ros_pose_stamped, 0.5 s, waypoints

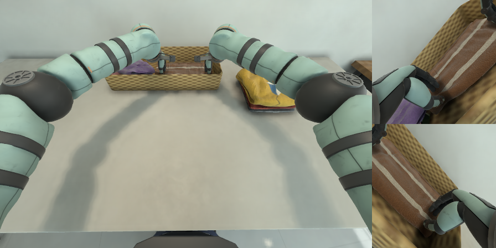R 798 -97 44, 7 0 -100, 100 3 7, 19, tips 13 24 104, 18 55 105, 3 56 105. L 798 103 45, 7 0 -100, -100 4 -7, 19, tips 12 -23 104, 18 -55 105, 4 -55 105. Base. Head 0 34. Camera 259 0 398, 58 0 -81, 0 -100 0
right_pose: {position: {x: 0.7976, y: -0.0974, z: 0.0436}, orientation: {x: 0.696, y: 0.717, z: 0.025, w: 0.024}}
right_gripper: {position: 0.0191}
right_thumb: {thumb_x: 0.0129, thumb_y: 0.0235, thumb_z: 0.1040}
right_index: {index_x: 0.0177, index_y: 0.0550, index_z: 0.1050}
right_middle: {middle_x: 0.0031, middle_y: 0.0555, middle_z: 0.1049}
left_pose: {position: {x: 0.7982, y: 0.1031, z: 0.0452}, orientation: {x: -0.691, y: 0.722, z: -0.025, w: 0.026}}
left_gripper: {position: 0.0191}
left_thumb: {thumb_x: 0.0124, thumb_y: -0.0234, thumb_z: 0.1044}
left_index: {index_x: 0.0176, index_y: -0.0550, index_z: 0.1050}
left_middle: {middle_x: 0.0038, middle_y: -0.0551, middle_z: 0.1055}
base: {forward: 0.0000, left: 0.0000, turn_left: 0.000}
head: {pan: -0.001, tilt: 0.600}

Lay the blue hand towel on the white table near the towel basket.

right_pose: {position: {x: 0.7939, y: -0.0969, z: 0.0445}, orientation: {x: 0.696, y: 0.717, z: 0.020, w: 0.019}}
right_gripper: {position: 0.0342}
right_thumb: {thumb_x: 0.0126, thumb_y: 0.0157, thumb_z: 0.1040}
right_index: {index_x: 0.0177, index_y: 0.0631, index_z: 0.1050}
right_middle: {middle_x: 0.0031, middle_y: 0.0629, middle_z: 0.1049}
left_pose: {position: {x: 0.7950, y: 0.1030, z: 0.0460}, orientation: {x: -0.691, y: 0.722, z: -0.020, w: 0.021}}
left_gripper: {position: 0.0352}
left_thumb: {thumb_x: 0.0125, thumb_y: -0.0152, thumb_z: 0.1046}
left_index: {index_x: 0.0176, index_y: -0.0631, index_z: 0.1053}
left_middle: {middle_x: 0.0038, middle_y: -0.0631, middle_z: 0.1056}
head: {pan: -0.001, tilt: 0.601}
